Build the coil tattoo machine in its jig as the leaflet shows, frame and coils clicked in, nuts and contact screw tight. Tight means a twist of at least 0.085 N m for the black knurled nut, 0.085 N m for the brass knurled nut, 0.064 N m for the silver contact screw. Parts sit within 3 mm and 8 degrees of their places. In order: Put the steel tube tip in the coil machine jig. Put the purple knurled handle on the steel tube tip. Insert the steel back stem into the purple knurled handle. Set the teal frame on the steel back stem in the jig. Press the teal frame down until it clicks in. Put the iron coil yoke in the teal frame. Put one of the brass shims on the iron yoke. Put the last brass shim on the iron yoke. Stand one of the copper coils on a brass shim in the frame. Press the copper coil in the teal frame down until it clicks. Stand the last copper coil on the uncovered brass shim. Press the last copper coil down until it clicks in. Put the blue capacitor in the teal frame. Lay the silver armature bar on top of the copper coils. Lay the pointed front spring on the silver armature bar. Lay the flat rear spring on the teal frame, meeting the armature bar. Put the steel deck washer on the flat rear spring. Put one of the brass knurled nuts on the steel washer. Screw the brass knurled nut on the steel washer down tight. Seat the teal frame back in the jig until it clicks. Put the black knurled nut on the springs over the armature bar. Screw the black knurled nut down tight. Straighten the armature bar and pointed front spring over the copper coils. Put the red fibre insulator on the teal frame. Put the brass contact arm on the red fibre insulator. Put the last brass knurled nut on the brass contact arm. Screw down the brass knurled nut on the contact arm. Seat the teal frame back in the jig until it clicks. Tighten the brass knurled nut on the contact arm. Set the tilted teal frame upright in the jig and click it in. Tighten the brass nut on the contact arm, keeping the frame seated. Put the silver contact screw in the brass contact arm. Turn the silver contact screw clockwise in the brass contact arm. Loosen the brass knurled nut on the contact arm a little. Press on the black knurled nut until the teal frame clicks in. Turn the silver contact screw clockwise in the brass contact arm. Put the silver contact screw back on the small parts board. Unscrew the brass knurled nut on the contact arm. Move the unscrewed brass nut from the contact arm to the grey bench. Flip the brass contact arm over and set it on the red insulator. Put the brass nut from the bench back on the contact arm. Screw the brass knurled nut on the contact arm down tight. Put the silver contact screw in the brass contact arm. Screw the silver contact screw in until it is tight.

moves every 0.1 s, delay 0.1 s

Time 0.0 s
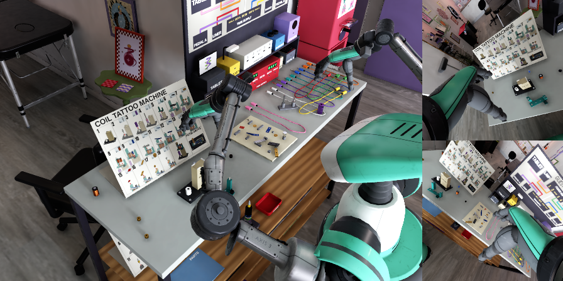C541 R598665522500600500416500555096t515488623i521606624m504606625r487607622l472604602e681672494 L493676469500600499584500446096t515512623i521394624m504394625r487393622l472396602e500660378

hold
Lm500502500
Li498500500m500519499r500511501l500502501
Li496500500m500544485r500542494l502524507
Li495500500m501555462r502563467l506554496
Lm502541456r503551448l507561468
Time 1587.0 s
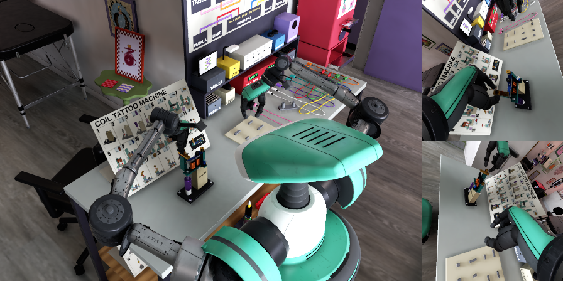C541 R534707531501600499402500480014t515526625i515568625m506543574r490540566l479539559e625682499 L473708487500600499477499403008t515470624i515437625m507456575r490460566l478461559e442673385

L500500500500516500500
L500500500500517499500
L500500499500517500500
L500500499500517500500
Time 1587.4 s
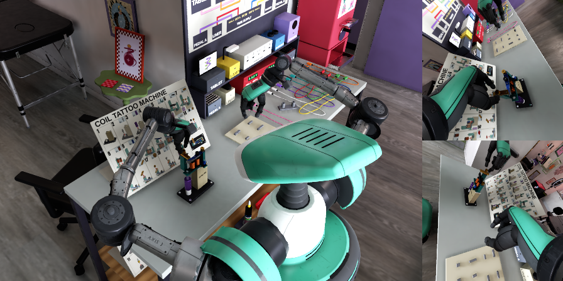C541 R534707531501600499402500480014t515526625i515568625m506543574r490540566l479539559e625683499 L473708487500600499452500412008t515470624i515437625m507456575r490460566l478461559e442677388

L500500500500516500500
L501501500500515499500
L501500500500512500500e504501508
L500500500500509500500
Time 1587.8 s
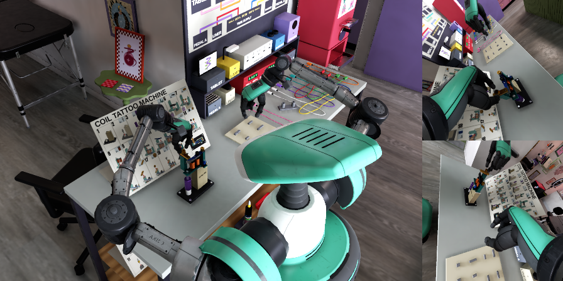C541 R534707531501600499402500480014t515526625i515568625m506543574r490540566l479539559e625683499 L473708487500600499436500423008t515470624i515437625m507456575r490460566l478461559e443679391

L500500500500507500500
L500501499500506500500
L500500499500505500500
L500500500500505500500
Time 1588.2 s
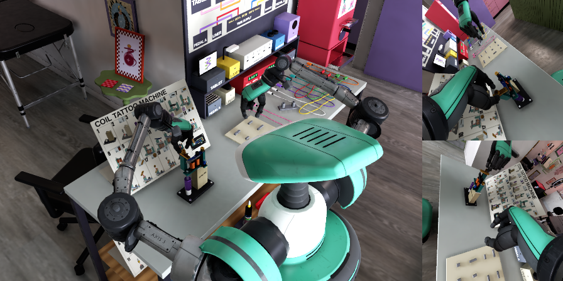C541 R534707531501600499402500480014t515526625i515568625m506543574r490540566l479539559e625682499 L474708487500600499428500431008t515470624i515437625m507456575r490460566l478461559e445679393

L500500500500505500500
L500499500500505500500
L500499500500505500500
L500502500500504500500
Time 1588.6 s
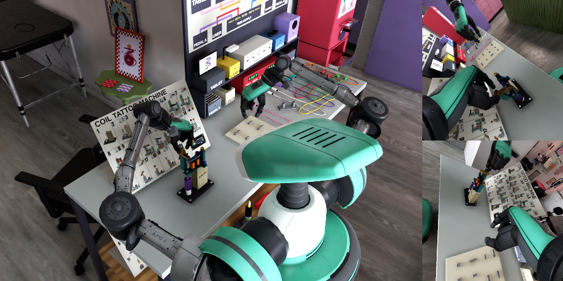C541 R534707531501600499402500480014t515526625i515568625m506543574r490540566l479539559e625682499 L473709487500600499423500436008t515470624i515437625m507456575r490460566l478461559e445680394

L500507500
L500509500500501500500
hold
hold
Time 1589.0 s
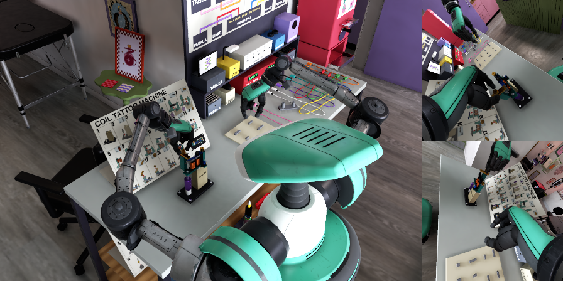C541 R534707531501600499402500480014t515526625i515568625m506543574r490540566l479539559e625682499 L473711487500600499420500439008t515470624i515437625m507456575r490460566l478461559e446681395

hold
Lt500497500i500503500
Lt500495500i501505500
Li501505500
Lt500496500i501505500
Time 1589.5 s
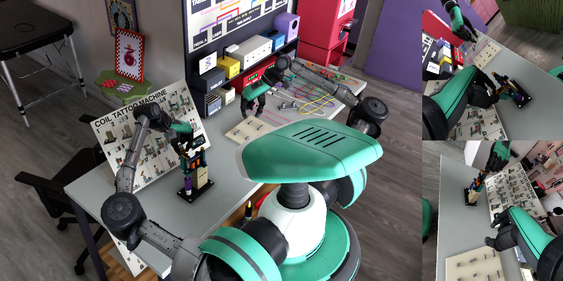C541 R534707531501600499402500480014t515526625i515568625m506543574r490540566l479539559e625682499 L474711487500600499420500440004t515467624i516440626m507456575r490460566l478461559e446682395

Lt500497499i500504499m500501499
Lt500492497i501509496m500501497r500500498l501499498
Lt501487495i502514494r500500497
Lt501486495m500500497l501499497
L500499499500496500500m500500497r500500497
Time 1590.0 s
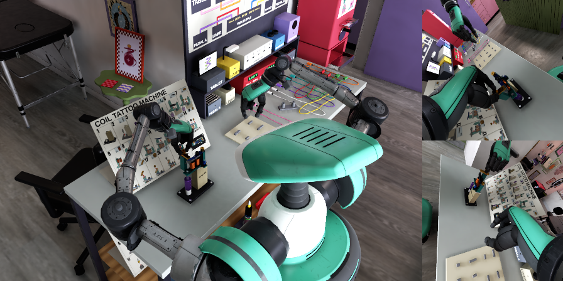C541 R534707531501600499402500480014t515526625i515568625m506543574r490540566l479539559e625682499 L474711487500600499420500440002t515466624i516442625m507457572r490460564l479460558e446682395

L499499500500477501500m500500497r500500497l500500498e491491482
L499499500500457501500t501489497i502511497m500500497l500500498
L500499499500446500500t501493498i501507498m500500497r500500497l500500498
L500499499500445500500t501491497i501509497m500500497l500499498
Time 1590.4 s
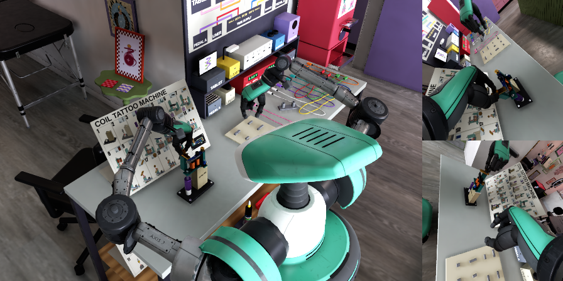C541 R534707531501600499402500480014t515526625i515568625m506543574r490540566l479539559e625683499 L473711487500600499449499414001t514465624i516442625m507456568r491460560l479460555e442676386

L500500500500446500500t502490497i501511496m500500497r500499497l500499498e502469491
L500500500500446500500t503489497i502513496m500500497l500499498
L501499500500445501500t503487496i502514495l500499498
L501500500500443501500i502513495m500499498r499499499e521473524
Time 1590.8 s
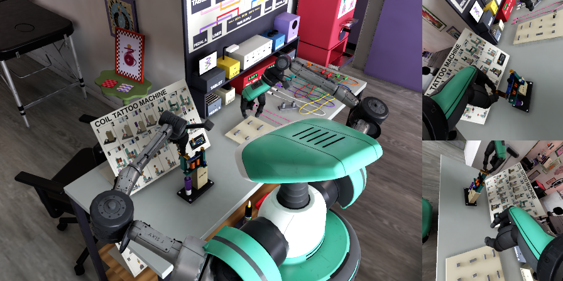C541 R534707531501600499402500480014t515526625i515568625m506543574r490540566l479539559e625682499 L473711487501600499512499401001t514465624i516442625m507456565r491459558l479459552e443667385

L501500500500441501500r499499499
L501500500500440501500e532481537
L501500500500455501500
L501500499499477501500
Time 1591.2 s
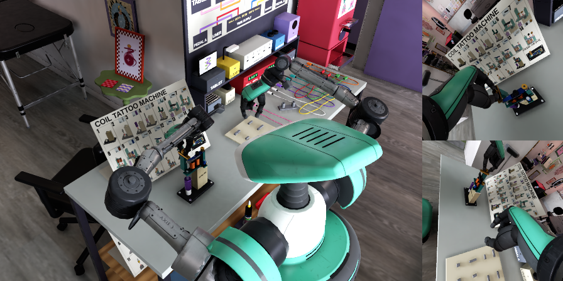C541 R534707531501600499402501480014t515526625i515568625m506543574r490540566l479539559e625682499 L473711487501600500580499440002t514465624i516442625m507455563r490458557l478458551e453658396

L500500499499493500500
hold
hold
hold
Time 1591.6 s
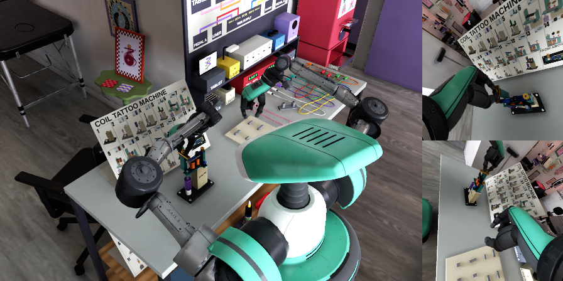C541 R534707531501600499402500480014t515526625i515568625m506543574r490540566l479539559e625682499 L473711487500600500591500458002t515465624i516442625m507455563r490458556l478458551e456657400

L501499500
hold
hold
L500499500
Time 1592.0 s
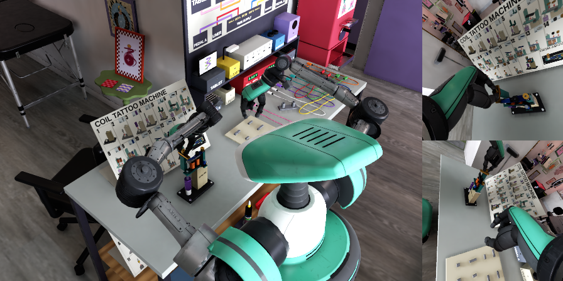C541 R534707531501600499402500480014t515526625i515568625m506543574r490540566l479539559e625682499 L473711487500600500590500457002t515465624i516442625m507455563r490458556l478458551e457657400

L500498500
hold
hold
hold
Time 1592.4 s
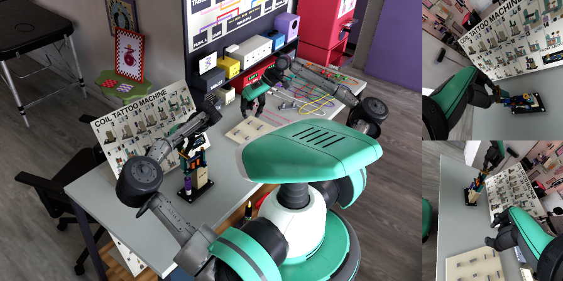C541 R534707531501600499402500480014t515526625i515568625m506543574r490540566l479539559e625682499 L473710487500600499590500457002t515465624i516442625m507455563r490458556l478458551e457657400

L500499499
L500497499
L500496500
L500495500
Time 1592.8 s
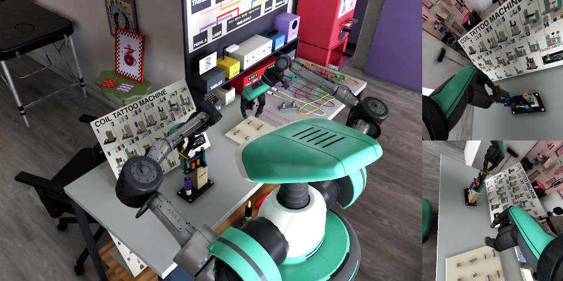C541 R534707531501600499402500480014t515526625i515568625m506543574r490540566l479539559e625682499 L473710487500600500590500457002t515465624i516442625m507455563r490458556l478458551e457657400

L501495500
L500495500
L500496500
L500496500
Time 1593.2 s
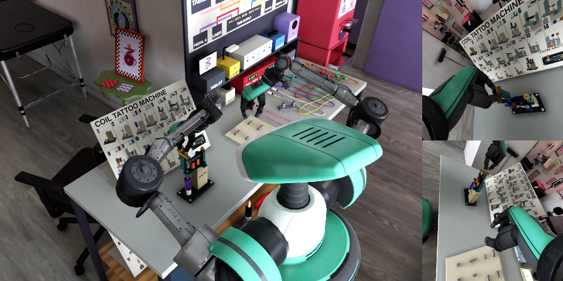C541 R534707531501600499402500480014t515526625i515568625m506543574r490540566l479539559e625682499 L473708487500600499590500457002t515465624i516442625m507455563r490458556l478458551e457657400

L500496499t504487496i502512496r500499499
hold
hold
hold
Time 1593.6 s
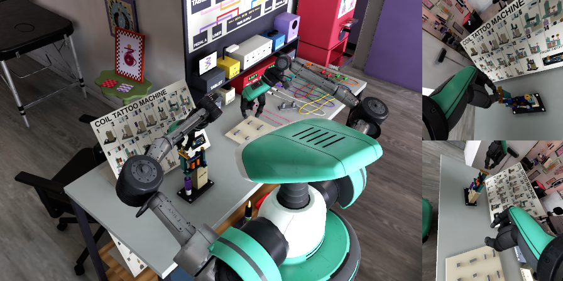C541 R534707531501600499402500480014t515526625i515568625m506543574r490540566l479539559e625682499 L473707487500600499590500457002t518465624i516442625m507455563r490457556l478458551e457656400

L500494498500502500500t499487496
L499491495500505500500
L498493489500510500500
L496500484500514500500
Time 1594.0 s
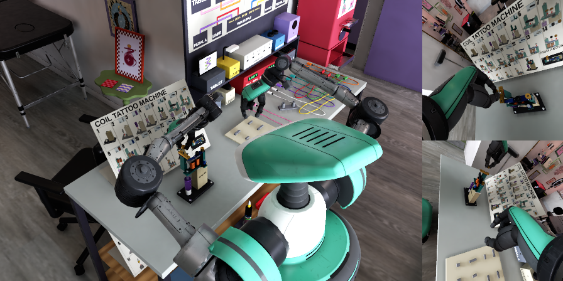C541 R534707532501600499402500480014t515526625i515568625m506543574r490540566l479539559e625682499 L473705486500600499589500455001t517465624i516441625m507455563r490457556l478458551e456656399

L495505481500517500500
L495506480500519500500e480505469
L495506480500520500500e481505467
L495506479500519499500e482508467
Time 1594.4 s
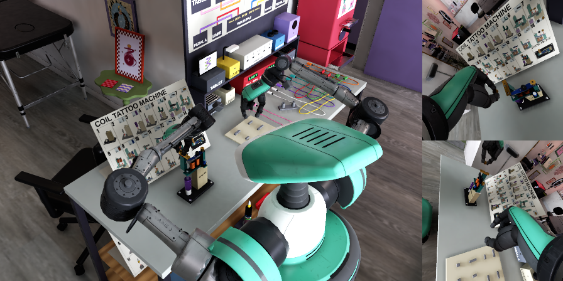C541 R534707531501600499402500480014t515526625i515568625m506543574r490540566l479539559e625682499 L472706479500600500577500436001t516465624i516441625m507455563r490457556l478458551e449657388

L495507478500519499500e483510466
L495509478501519500500
L495512479501519500500
L496516481500519500500
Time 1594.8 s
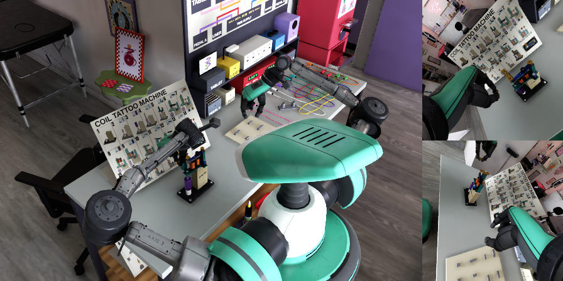C541 R534707531501600499402500480014t515526625i515568625m506543574r490540566l479539559e625682499 L470709471500600500557500418001t516465624i516441625m507455563r490457556l478458551e442661375

L496525482500519499500
L496534482500518499500
L496545483500515500500e492523476
L496551485500513500500e495523481
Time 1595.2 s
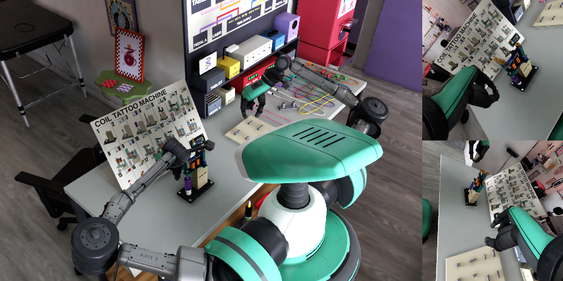C541 R534707531501600499402500480014t515526625i515568625m506543574r490540566l479539559e625682499 L468719463501600501533500406001t516465624i516441625m507455563r490457556l478458551e437669363

L497554487500512500500e496524485
L498553487500512499500
L498549488500511500500
L498543490500509500500
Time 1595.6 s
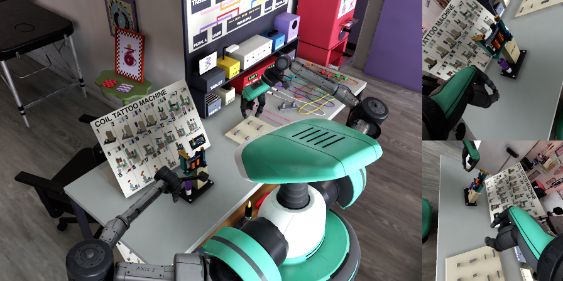C541 R534707531501600499402500480014t515526625i515568625m506543574r490540566l479539559e625682499 L467740457501600500516500401001t516465624i516441625m507455563r490457556l478458551e435679356

L499534494500506500500
L500526497
L500514499
hold
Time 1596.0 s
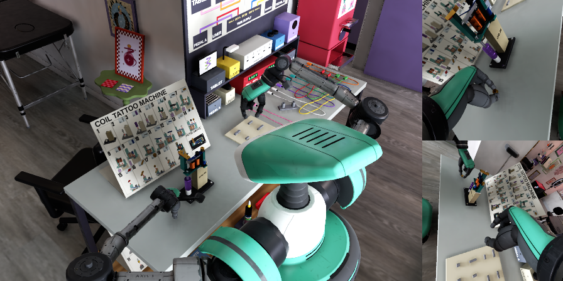C541 R534707531501600499402500480014t515526625i515568625m506543574r490540566l479539559e625682499 L467755454501600500507500400001t516465624i516441625m507455563r490457556l478458551e435686354

hold
hold
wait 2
L500500501t499488495i502514495
hold
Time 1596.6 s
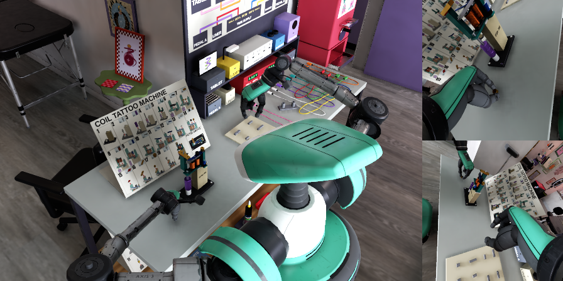C541 R534707531501600499402500480014t515526625i515568625m506543574r490540566l479539559e625682499 L467756454501600500507500400001t516465624i516441625m507455563r490457556l478458551e435686354

hold
L499499500
hold
Lt502487496i502513495
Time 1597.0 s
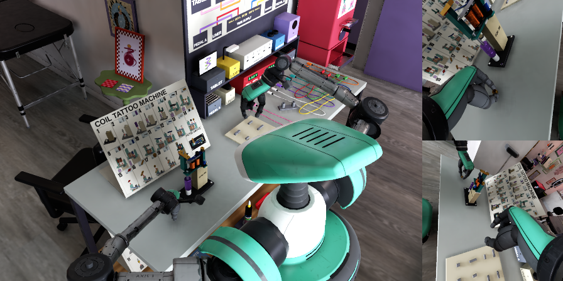C541 R534707531501600499402500480014t515526625i515568625m506543574r490540566l479539559e625682499 L467756455501600500507500400002t514465623i516442625m507455563r490457556l478458551e435686354

L500501500
L501503500
L501504499500499500500
L500504499
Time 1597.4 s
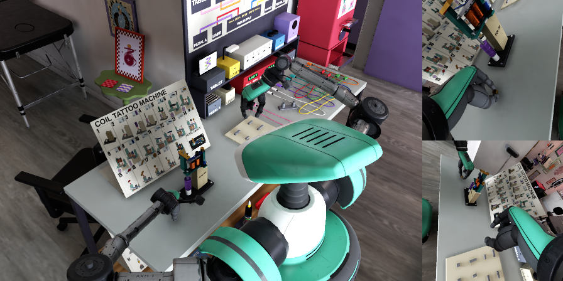C541 R534707531501600499402500480014t515526625i515568625m506543574r490540566l479539559e625682499 L467757455501600500507500400002t514465624i516442625m507455563r490457556l478458551e435687355

L500504499
L500504500
L500503500e500498502
L500500500
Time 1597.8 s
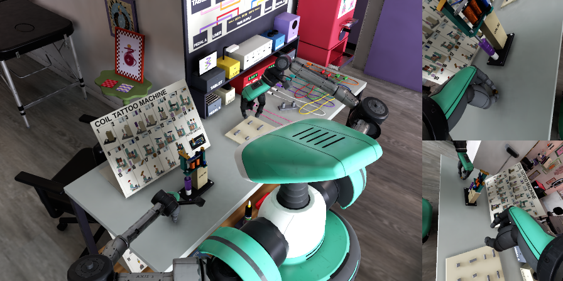C541 R534707531501600499402500480014t515526625i515568625m506543574r490540566l479539559e625682499 L467758455501600500508500400002t514466624i516442625m507455563r490457556l478458551e435688355

hold
Lt503486496i502512496
hold
hold
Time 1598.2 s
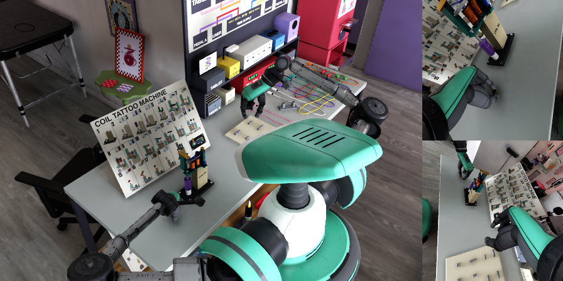C541 R534707531501600499402500480014t515526625i515568625m506543574r490540566l479539559e625682499 L467758455501600500508500400002t515465624i516442625m507455563r490457556l478458551e435687355

hold
L500500500t502487496i502512496
Lt501494498i501506498e500504498
Lt499500500i500499500
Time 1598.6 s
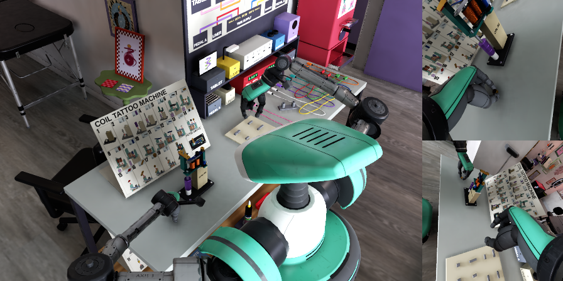C541 R534707531501600499402500480014t515526625i515568625m506543574r490540566l479539559e625682499 L467758454501600500508500400002t516465624i516442625m507455563r490457556l478458551e435687355

Lt500501500
Lt500501500i500498500
Lt500502500i500498500
Lt500503500i499497500
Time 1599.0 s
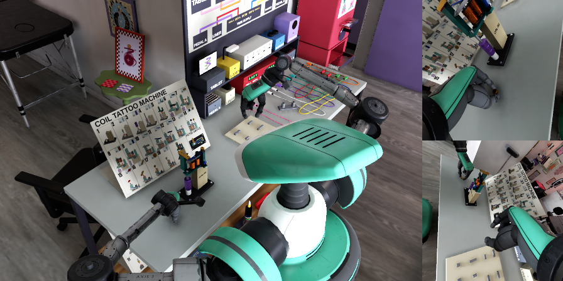C541 R534707531501600499402500480014t515526625i515568625m506543574r490540566l479539559e625682499 L467758454501600500508500400005t515467624i516440625m507455563r490457556l478458551e435688355

Lt500505500i499496500
Li499496500
Lt500504500
Li500498500
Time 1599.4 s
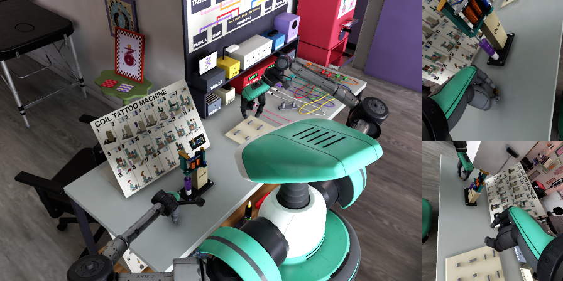C541 R534707531501600499402500480014t515526625i515568625m506543574r490540566l479539559e625682499 L467758454501600500508500400011t515471624i515436625m507455563r490457556l478458551e435688355

L500498500
L500494500
L500487500t500499500m499501511r500502510l501503509
L500480500t500493499i501506499m499501510r500502509l501502507
L500482500t500501500i500499500m499500509r500502508l500502507
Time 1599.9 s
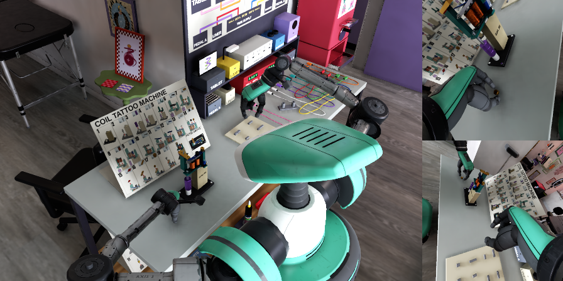C541 R534707531501600499402500480014t515526625i515568625m506543574r490540566l479539559e625682499 L467756455501600500508500400012t515473624i515434625m507456565r490458558l479459553e435687354

L500490500t500496499i500504499m500500502r500500502l500500502
Lt500503501i499498501m500500501r500500501
hold
hold
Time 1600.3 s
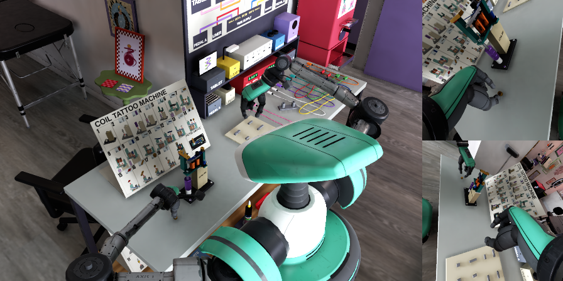C541 R534707531501600499402500480014t515526625i515568625m506543574r490540566l479539559e625682499 L467751455501600500508500400009t515470624i515436625m506457574r490460566l479461559e435685353

L501488501501501500500
L502475503501503500500
L503460506500506500500
L504452509500508500500e502477506
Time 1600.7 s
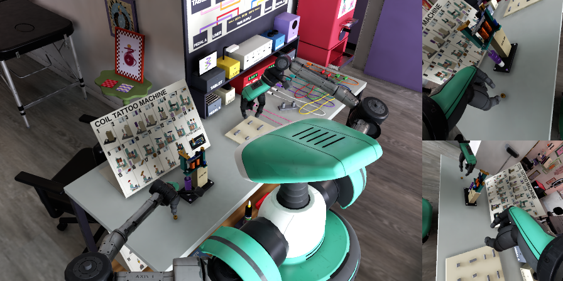C541 R534707531501600499402500480014t515526625i515568625m506543574r490540566l479539559e625682499 L467745455501600501505501400011t515472625i515435626m506457574r490460566l479461559e435683353

L504446511500510500500e502475506
L504444512500511500500e502478507
L505445513500512500500e502483512
Re500499500 L506448515501514500500e503485516
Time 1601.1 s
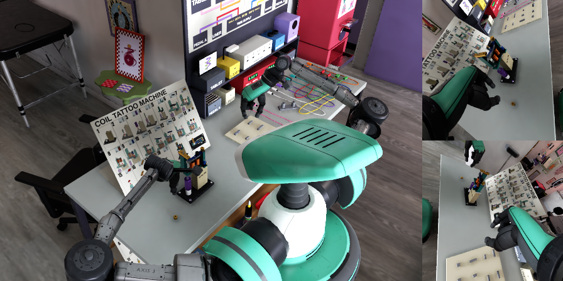C541 R534707531501600499402500480014t515526625i515568625m506543574r490540566l479539559e625682499 L468724460501600501491501400011t515472625i515435626m506457574r490460566l479461559e436675355

L507461517501516499500e502492518
L508476519501519499500e502498523
L508486522501520500500
L509491524501520500500
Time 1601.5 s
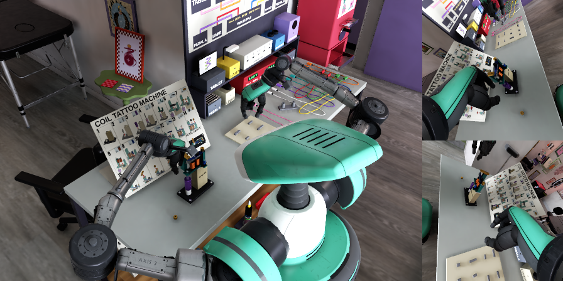C541 R534707531501600499402500480014t515526625i515568625m506543574r490540566l479539559e625683499 L471709467502600502468503405011t515472625i515435626m506457574r490460566l479461559e437671363

L509495524501519499500
L509498522501519500500
L508499521501519500500
L508499519501518500500
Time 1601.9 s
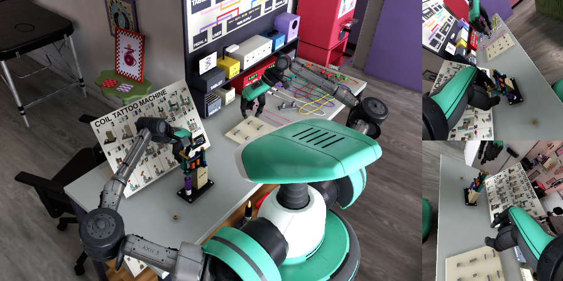C541 R534707531501600499402500480014t515526625i515568625m506543574r490540566l479539559e625683499 L475708477502600502444503417011t515472625i515435626m506457574r490460566l479461559e439673375

L506498516501514500500
L505499512501510500500
L502499506
L501500502500502500500
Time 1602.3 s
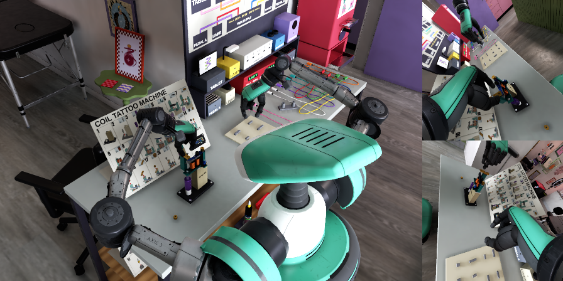C541 R534707531501600499402500480014t515526625i515568625m506543574r490540566l479539559e625683499 L477707483503600503429504429011t515472625i515435626m506457574r490460566l479461559e442676386

hold
hold
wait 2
L500508500e499501497
L500515500500499500500e498504496
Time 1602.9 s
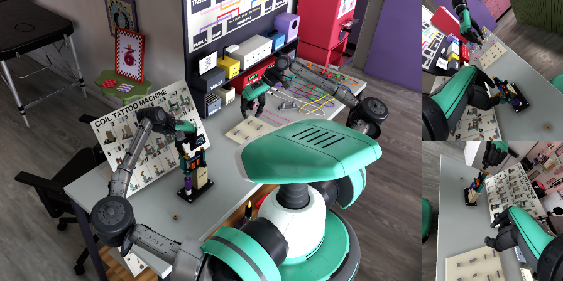C541 R534707531501600499402500480014t515526625i515568625m506543574r490540566l479539559e625683499 L477707483503600503429504430011t515472625i515435626m506457574r490460566l479461559e442676387

L500518500e498506496
L500515500
L499509500
hold
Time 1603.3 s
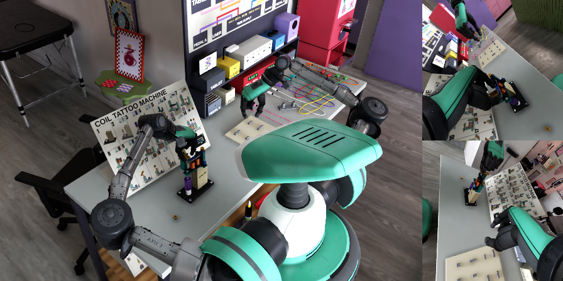C541 R534707531501600499402500480014t515526625i515568625m506543574r490540566l479539559e625682499 L477714483503600503430504429011t515472625i515435626m506457574r490460566l479461559e441678386

L500500500
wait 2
Lt500494500i501507500
hold
Lt500494500i501507500
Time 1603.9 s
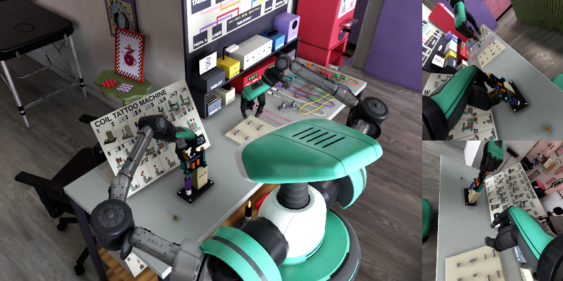C541 R534707531501600499402500480014t515526625i515568625m506543574r490540566l479539559e625682499 L477714483503600503430504429007t515469625i515438626m506457574r490460566l479461559e441678386

Lt500495500i501507500
Lt500495500
Lt500493498i501508497
Lt501486494i502515493m500500497r500500497l500500498
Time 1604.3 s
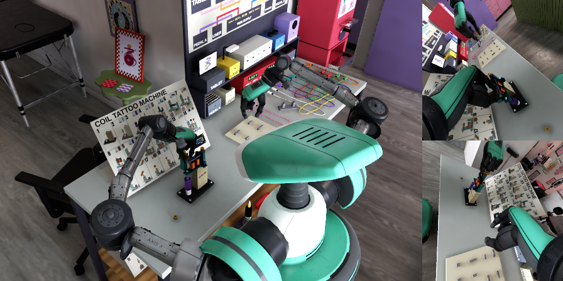C541 R534707531501600499402500480014t515526625i515568625m506543574r490540566l479539559e625682499 L477714483503600503430504429002t515466625i516442627m506457574r490460566l479461559e441678386

Lt502479491i503520490l501500497
Lm500500497r500500497
Lm500500497r500500497l501499497
Lm500500497
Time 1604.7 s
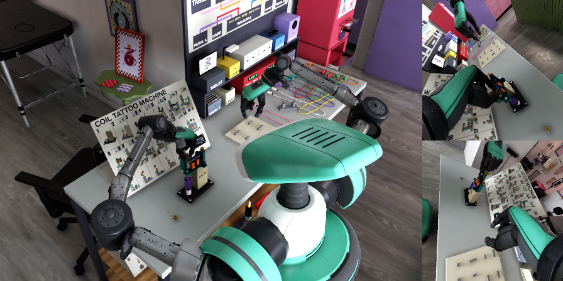C541 R534707531501600499402500480014t515526625i515568625m506543574r490540566l479539559e625682499 L477714483503600503430504429000t515465624i516444625m506456571r490460562l479461557e441678386

Lm500500497r500500497l500500498
Lm500500497r500499497l500500498
hold
Lm500500497r500499497l500499498
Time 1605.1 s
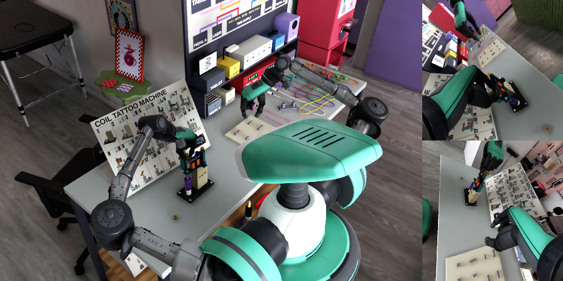C541 R534707531501600499402500480014t515526625i515568625m506543574r490540566l479539559e625682499 L477714483503600503430504429000t515465624i516444625m506456567r490459559l479460554e441678386

hold
Lm500500497r500499498l500499498
L500499500
L500498500
L500497500t503480493m500499499r499499499l500499500
L500497500
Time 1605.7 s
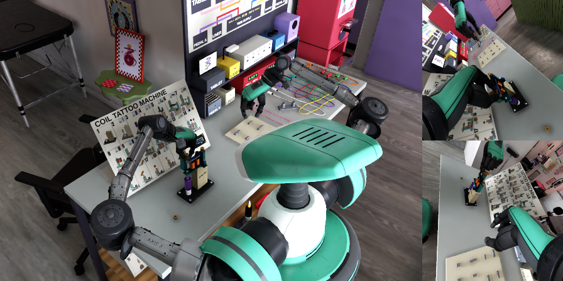C541 R534707531501600499402500480014t515526625i515568625m506543574r490540566l479539559e625682499 L477714483503600502430504429000t515465624i516444625m506456563r490458556l478459551e441678386

L500497500
hold
hold
hold
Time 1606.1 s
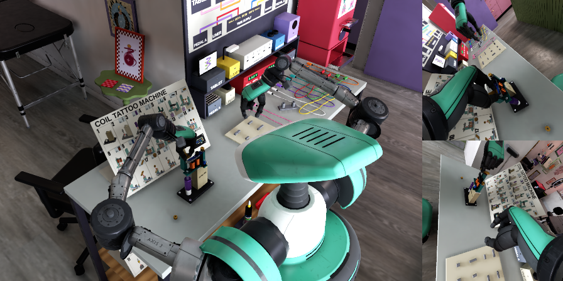C541 R534707531501600499402500480014t515526625i515568625m506543574r490540566l479539559e625682499 L477713483503600503430504429001t515465624i516444625m506455563r490457556l478458551e441678386

L500499500
L500497499
L501496499
L501496500
L500496500
